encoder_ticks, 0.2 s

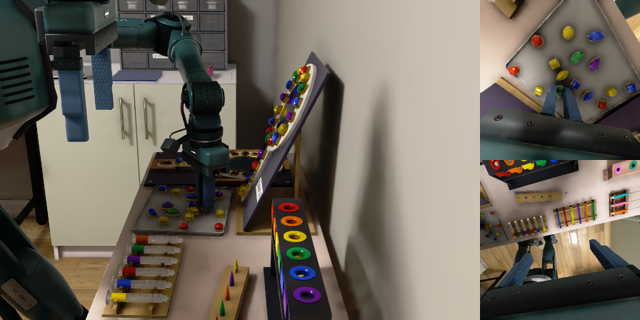R joints 134 72 -98 124 -58 110 -123, 301 -294 1122, 0 0 -100, 0 -100 0, 110. L joints 85 36 -104 110 -99 75 -73, 401 117 825, 0 -1 -100, -52 86 -1, 14. Torso joints 363. Base. Camera 458 -885 1290, 1 94 -35, 100 -1 1
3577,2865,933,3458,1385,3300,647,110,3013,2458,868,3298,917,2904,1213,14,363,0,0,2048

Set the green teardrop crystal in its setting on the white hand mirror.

3577,2865,933,3458,1385,3300,647,110,3028,2466,879,3308,933,2921,1234,0,363,0,0,2048
